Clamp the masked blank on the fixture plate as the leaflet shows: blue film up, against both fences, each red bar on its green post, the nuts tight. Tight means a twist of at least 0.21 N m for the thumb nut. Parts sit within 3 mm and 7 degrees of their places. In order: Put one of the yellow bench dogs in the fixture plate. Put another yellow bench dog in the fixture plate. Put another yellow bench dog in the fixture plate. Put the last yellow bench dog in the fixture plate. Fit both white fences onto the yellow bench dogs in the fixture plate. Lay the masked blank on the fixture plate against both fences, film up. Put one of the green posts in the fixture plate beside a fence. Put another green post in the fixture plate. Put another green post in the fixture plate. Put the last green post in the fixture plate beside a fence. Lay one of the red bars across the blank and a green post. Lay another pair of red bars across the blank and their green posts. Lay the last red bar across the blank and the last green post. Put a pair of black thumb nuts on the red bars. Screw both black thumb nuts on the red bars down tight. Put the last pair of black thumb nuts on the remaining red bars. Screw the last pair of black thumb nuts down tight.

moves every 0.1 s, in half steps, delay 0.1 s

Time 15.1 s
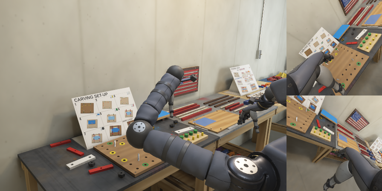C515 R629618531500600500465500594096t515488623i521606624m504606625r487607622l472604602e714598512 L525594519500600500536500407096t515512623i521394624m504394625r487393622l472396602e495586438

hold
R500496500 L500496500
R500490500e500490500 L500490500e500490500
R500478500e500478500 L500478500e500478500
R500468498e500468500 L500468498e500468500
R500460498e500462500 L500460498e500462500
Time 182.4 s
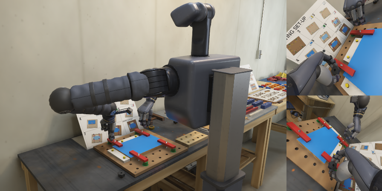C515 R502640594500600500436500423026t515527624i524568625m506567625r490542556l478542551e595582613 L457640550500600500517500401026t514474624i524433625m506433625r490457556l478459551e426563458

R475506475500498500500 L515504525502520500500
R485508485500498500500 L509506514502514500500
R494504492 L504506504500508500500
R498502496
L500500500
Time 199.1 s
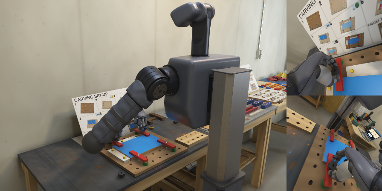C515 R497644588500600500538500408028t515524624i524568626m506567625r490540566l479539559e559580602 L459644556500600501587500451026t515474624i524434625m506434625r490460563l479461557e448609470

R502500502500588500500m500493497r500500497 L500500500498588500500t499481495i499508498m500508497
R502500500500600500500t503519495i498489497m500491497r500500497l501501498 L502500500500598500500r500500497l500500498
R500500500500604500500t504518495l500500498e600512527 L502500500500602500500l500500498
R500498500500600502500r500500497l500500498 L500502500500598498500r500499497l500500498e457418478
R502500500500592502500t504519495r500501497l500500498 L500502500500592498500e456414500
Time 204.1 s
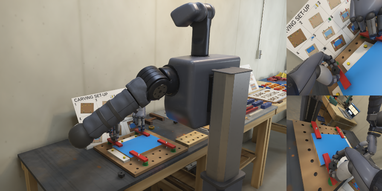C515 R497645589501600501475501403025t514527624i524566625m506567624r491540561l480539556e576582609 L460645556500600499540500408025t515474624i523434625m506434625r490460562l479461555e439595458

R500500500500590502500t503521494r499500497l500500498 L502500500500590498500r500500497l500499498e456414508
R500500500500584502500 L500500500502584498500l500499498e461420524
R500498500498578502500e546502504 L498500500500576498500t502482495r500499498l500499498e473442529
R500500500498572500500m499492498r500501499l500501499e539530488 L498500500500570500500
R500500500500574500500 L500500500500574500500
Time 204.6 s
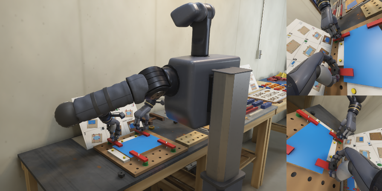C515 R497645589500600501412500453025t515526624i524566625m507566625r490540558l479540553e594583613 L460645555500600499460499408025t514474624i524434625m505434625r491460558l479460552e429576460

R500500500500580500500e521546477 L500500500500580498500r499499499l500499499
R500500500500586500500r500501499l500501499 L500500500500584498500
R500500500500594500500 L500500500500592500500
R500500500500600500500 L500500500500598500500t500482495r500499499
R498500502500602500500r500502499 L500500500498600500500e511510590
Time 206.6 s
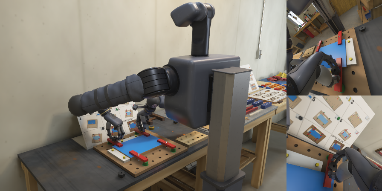C515 R497645589500600500447500585034t515522625i524571625m506570625r490543556l478542551e586608595 L459645556500600500404500528032t514477624i524430625m505430625r490458556l478458551e431578491

R502500498500400500500m501500500r500498505 L500498500502392500500t501501500m501499500r500501503l500502505e487488401
R502498498498404500500t500501500r500497504l500500502 L500498498502396500500m501499500r500502507l500501504
R502498500498408500500r500498503l500500502 L500500498502400500500r500501505l500500504
R500500502498418502500r500499503e508438538 L500500500502410500500l501501504
R500500500498428502500e492438532 L502500500502422500500r500500502l501501504
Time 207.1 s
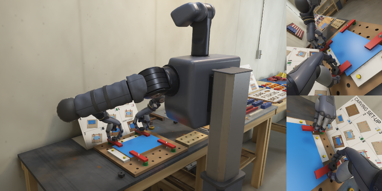C515 R497645589501600501401501510036t515521624i524572625m507572625r491539562l479539557e599593607 L459645555500600499424499435035t515478624i524428625m506428625r490460562l478460555e428575468

R500498502498434500500l500500502 L502500500500428500500r500500502e504500464
R500498502498434500500r500501501 L502500500500428500500r500500502e514530465
R500500500498432500500 L502500500502426500500r500500502e524554469
R500500500498430500500r500501501 L502500500502422500500e535570474
R500500500500418500500 L500500500500410500500e546590490
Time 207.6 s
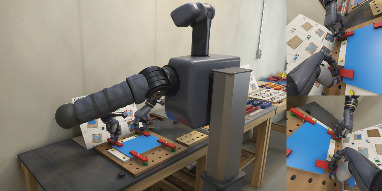C515 R497645589500600501415501448036t515521624i524572625m507572625r491540565l479539559e594582613 L460645555500600499484499401035t515478624i524428625m506428625r490460565l479461559e431579458

R500500500500406500500 L498500500500398502500t500497500i500504500m500504500
R498500500500400500500 L498500500500392502500t500496500i500505500m500505500
R498500500500400500500t500504500i500497500m500496500 L498498502500392502500t500496500i500505500m500505500
R500500498500400498500t500505500i500496500m500495500 L500500500498410502500t500496500i500505500m500505500
R502500500500404498500t500505500m500495500 L502500500498434500500i500501499m500502499
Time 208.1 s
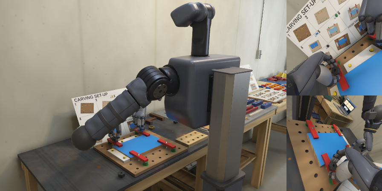C515 R497645589499600500484500401034t515522624i524571625m507571625r491540566l479539560e574582608 L459645556501600501570500428029t514477624i524432625m506432625r490460566l479461559e444603463

R502500500502420498500t501500500i500496500m500495500e424480470 L502502500498464500500t502488498i499504499m500505498r500500498l500500498
R500500500502444498500t500501500i500501500m500499500 L502502500498492500500t503481495i498507498m499508497r500500497
R500500500502492500500t500509498i499498500m500497499r499500499l500500499 L500500500498522502500t503481495i499508498m499508497l501500497
R502500502502540500500t500517495i499494498m500494497r500500497l500500497 L500500500498550502500t502486497r500500497e464460466
R502502502500574500500t501521494i499491498m499492497r500500497l501500497 L500500500498576500500t501485496r500500497l501499498
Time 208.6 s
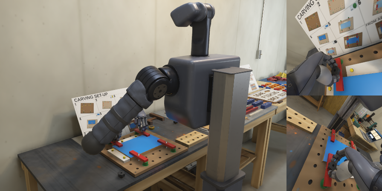C515 R497645588500600500539500408028t515525625i524568625m507567625r490540565l479539559e559579602 L459645556500600501585500447025t515474624i524434625m506434625r490460563l479461557e448609468

R502500500500594500500m499491497r500500497e588516534 L500502500498592500500t500483495i499508498m500508497r500500497l500500498
R502500500500604500500t504519495i498491498m499490497r500500497l501501498 L502502500500600500500t500481494i499509498r500500497l500500498
R500500500500604500500l500500498e599512525 L500500498500600498500t500480494m500509497l500500498
R500500500498598502500r500500497l500500498 L502500500500594498500r500499497l500499498e457420488
R500500500498590502500l500500498 L502502500500588498500l500499498e458418510
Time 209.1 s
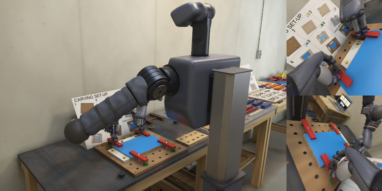C515 R497645589501600501457501410025t514527624i523567625m506566625r490540561l479540555e581583610 L460645556499600499518499402025t515474624i524434625m506434625r491460559l479461554e436590456

R502500500500584502500r500501497l500501498 L500500498500582498500e465426526
R500500498500578502500e548508502 L498500500500576498500r499499499l500499499e475448529
R500500498500574500500m500492497l500501498e541532488 L498500500500572498500
R500500498500576500500m500491496r499501499 L498500500500574498500
R500502498500580500500 L498500500502578498500i498510497r500499499l500499499
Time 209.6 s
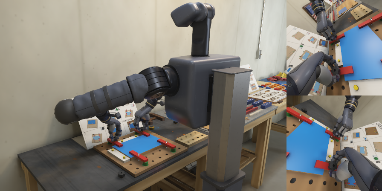C515 R497645589500600500409500459025t515527624i523567625m506566625r490541557l479541553e596586611 L460645556499600499451499413025t514474624i524435625m506434625r490459557l478459552e428575463

R500500498500586500500t502519494r499501499l500501499 L500500500500584500500
R500500498500596500500 L500500500500592500500
R498500500500602500500 L500500500500598500500
R498500500500604500500 L500500500498600500500e511508592
R498500500502604500500 L500500500498602500500
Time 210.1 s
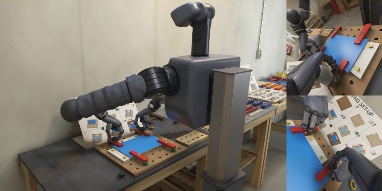C515 R497645589500600499412500547025t514527624i523567625m506566625r490542556l478542551e596600603 L460645555500600501402500482025t514474624i524435625m506434625r490458556l478458551e429579478

R498500500502604498500 L500500502498602500500e519496591
R500500500502588498500 L500500500498584502500
R500500500502548498500 L500500500498546502500
hold
R500498500500502498500 Lt500486497i498507498m501507498r500499500
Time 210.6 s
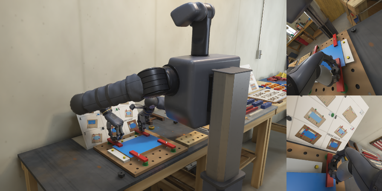C515 R497645589499600500471500596025t513526624i523566625m506566625r490542556l478542551e581611590 L459645555500600500416500555025t514474624i524435625m506434625r490458556l478458551e433578497

Rt504515496i500494498m500494498r500501499 Lt500487497
R500500500500502500500t502509498i500497499m500497499r500501500 L500500500500502500500t500492498i499504499m500504499e498494504
R500500500500508500500t500502500i500499500m500499500r500500501 L500500500500508500500t500498500i500501500m499501500r500501500
R500500500500502500500t499499500i499501500m500501500r500499500 L500500500500502500500t500501500i501499500m499499500
R500500500500480498500t500498500i499502500m500502500 L500500500500478500500t500502500i501498500m500498500
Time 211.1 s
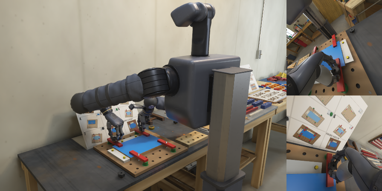C515 R497645589499600500474500597027t514526624i524567625m506567625r490542556l478542551e580611589 L460645555500600500418500557026t514475624i524434625m506434626r490457556l478458551e433578499

R500500500500452498500t500497500i499504500m500503500e536478534 L500502500500446500500t500503500i500497500m500496500
R500500500500424500500i500503500m500503500 L500502500500416500500t500503500i500497500
R502500500500408500500t500498500 L500500500500400500500t500502500
R502500500500402500500e567450553 L502498498500394500500i500498500m500498500r500501504l500502503e483490405
R502500498498402500500t501499500m500501500r500499502l500498503 L500498498502392500500l500501503
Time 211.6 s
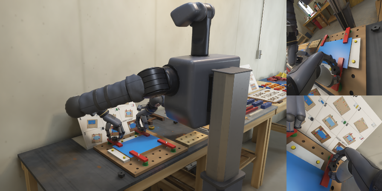C515 R497645589501600501430500572034t513522624i523571625m506570625r490542556l478542551e590605598 L459645556500600499400500504034t514479624i524430625m505429626r490458556l478458550e430579485

R502498500498406502500m500501500r500499506l500499503 L500500500502396500500t501500500i499498500m501499500r500501507l501502506
R502498500498412502500t501500500i500501500m501501500r500499505l501498506 L500500500502402500500l501501503
R500500502498420500500t501500500m501501500l501500504 L500500500502414500500r500500504
R500500502498430500500r500501504l500500503 L502498500502424500500l500500502
R500500502498434502500l500500502e483452525 L502500500500428500500r500500502e506506466
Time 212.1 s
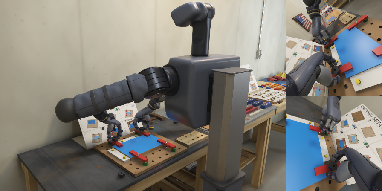C515 R497645588501600501400501495036t514521624i523572625m506572625r490540561l478540556e598590609 L459645556500600499437499422036t515479624i523428625m506428626r490459564l479460556e428574464

R500500502498434502500 L504500498500426500500e516534465
R500498502498432500500r500500502 L504500500502426500500l500500502e526556469
R500500498500428498500l501500501 L500500500502422500500e537574478
R500500500500418500500r500499501 L498500500500408500500e546590496
R500500500500406500500l500499501 L498500500498394502500t500495500i500505500m500506500
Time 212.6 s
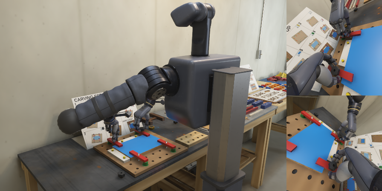C515 R497645589500600500423501436036t515521624i523572625m507572625r490541565l478540558e591583612 L460645555501600500502500400036t515479624i523427625m506428626r490459566l478460559e433585456

R498498500500402500500l500499501 L498500502500390502500
R498500500500402500500t500505500i500496500m500495500 L498500502500396502500t500495500i500505500m500506500
R500500500500402500500 L500500500498414502500t500499500i500503500m500502499
R500500500500406498500t500505500i500496500m500495500 L502500500498440502500t502491498i500503499m500504498r500500499l501500499
R500500500502422498500t500499500i500496500m500495500e424480470 L502500500498470500500t503483496i499506498m499507497r500500497l501500497
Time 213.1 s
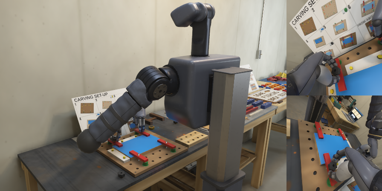C515 R497645589499600500503500400030t515524624i523569625m507568625r490540566l478539560e569582607 L459645556500600501581500442029t513477625i523433626m506433626r490459566l478460559e447607467

R500500500502452498500t500501500i501500500m500499500 L502500500498498500500t504478494i499508497m499509496
R502500502502502498500t500510498i500497499m500497499r500500499l500500499 L502500500498528500500r500500497l500500497
R502502502502548500500t501518495i499494498m500495497r500500497l501500497 L500500502498556500500i499509498m500510497r500500497l500500498
R504502502500580500500t502521494i499491498m499491497e574514532 L502500502498580500500m500509497l500500498e451434446
R502500500500596500500m499491497r500500497l501501497 L502500502500594500500r500500497l501499498
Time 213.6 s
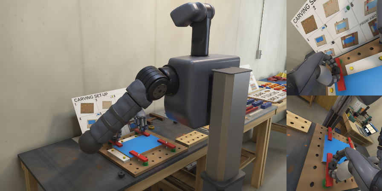C515 R497645589500600500523500403026t514526624i524568625m507566625r490540565l479539559e563581604 L459645555500600500576500435025t515474624i523433625m506435625r490460561l479460555e446606465

R502500500500602500500i499491498m500490497r500500497l501501497 L502500500500600500500t501483496i499508498m500507498l501499498
R502500500500602502500e597510525 L504500500500598498500t501484496i499507498m500506498r499499497l500499498
R502500500500596502500t504520494r500500497l500500498 L504502500500592498500t501482495i499508498m500508497l500500498e458420494
R502500500498588502500l500500498 L504500500502586498500t501480494i499510497l500499498e457414516
R502500498498582502500r500501497l500500498 L502500498502578498500t502480494m500509496r500499499l500499499e467428528
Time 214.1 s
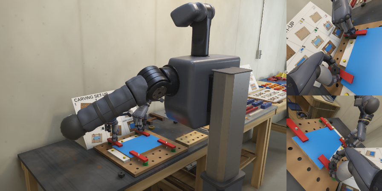C515 R497645589501600501437501422025t514527624i524567625m507566625r490540560l479540554e587583612 L459645556499600499497499400025t514474624i523433625m506434625r490459558l479459552e433585457

R502500498500576502500e546518496 L500500498500572498500m500509497
R502500498500574500500r500501498l500501498e539542482 L500500498500572498500r500499499
R502500496500578500500 L502500498500576498500t501486497i499507499m500506498r500499499l500500499
R500500496500580500500 L502500500500580500500t501485496i499508498m500508497
R500500498500586500500t505519495i498490498m499490496r499501499l500501499 L502500498500586500500t501486496m500507497r500499499
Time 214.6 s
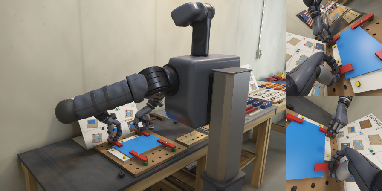C515 R497645589501600500401501484025t514527624i524567625m507566625r490541557l478541551e598588610 L459645556500600500432500426025t515474624i523433625m506434625r490458556l478458551e428576465

R500500498502596500500 L502500498500592500500i499508498m500507498
R500500498502602500500 L500500498500598500500e506510586
R498500498502604500500i498490497r500502499 L500500498500600500500i500507498
R498500498502602500500 L500500498498600500500m500506498
R498500498502602500500 L500500498498600500500e517492589
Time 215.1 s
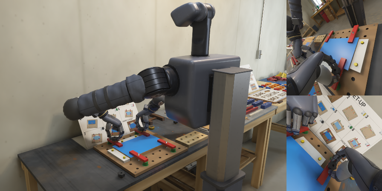C515 R497645589500600499426501567025t516526624i524567625m506565625r490542556l478542551e592604599 L460645556500600501400500505026t515474624i523433625m506434626r490457555l478458550e430579485

R498500498502580500500 L500500498498578502500
R498500498502540500500 L498500498500536502500t501483496i499507498m500507497
L498500498500508500500t501486497m500506498
Lt501485496
Rt502521494m500493497 Lt502482495i499508498m500508497
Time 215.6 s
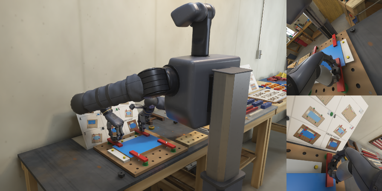C515 R497645589499600500472500596025t516526624i523567625m506565625r490543555l478542550e581611589 L460645556500600500417500556026t514475624i524434625m506434625r490457555l478458550e433578498

R498500500500504498500t501511498i499495499m500496499 L498500500500502500500t501491498i499504499m500504499
R498500500500508500500t501500500i500500501m500499500 L498500498500508500500t500501500i500500501m500501500
R498500500500496500500t500499500i500501500m500501500 L498500498500496502500t500502500i500499500m500498500
R498500498500472500500t501498500i500503500m500503500e521486523 L500500500500472502500t500503500i500497500m500497500
R498500498500440500500t501497500i500504500m500504500 L500500500500442500500t500503500i500496500m500496500e486496457
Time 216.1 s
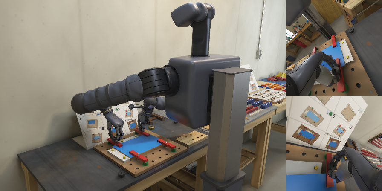C515 R497645589500600500473500596028t515524625i523568626m506566625r490543555l478542550e580611589 L460645556500600500418500557029t514476624i524432626m506433626r490457555l478458550e433578498

R500500500500412500500t501497500i500504500m500503500 L500500500500414500500i500497500
R502500500500398500500t500497500i500501500m500502500 L500500498500400500500m500497500r500502502l500501502
R502498500500392500500t500499500i500501500m500502500r500498504l501498502e565442555 L500498498502396500500t501500500r500501503l500501503
R502498500500394502500t499500500m500502500l501498505 L500498500502398500500i500499500r500502507l501502506
R502500500498400502500r500498507l500499504e529430549 L500498502502402500500l501501504e492480420
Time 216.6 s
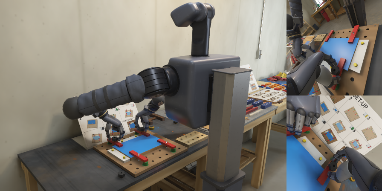C515 R497645588501600500412501547036t516521625i523571626m506570625r490543556l478541551e595600602 L459645555499600499401499484036t514479624i524429625m506428626r490458557l478459552e429578480

R502500500498408500500r500500504l499501504 L500500502502408500500r500501503
R500498504498418500500r500500504l500499504e490436535 L500500500502418500500r500500502l500500502
R500498504498424502500r500500502l501499504 L502500498502424498500r500500502
R498498502498426502500r500500502 L502498500502428500500l500500502e506504462
R498498500498426500500r500500502 L504498500502430500500r500500502l500500502e514526463
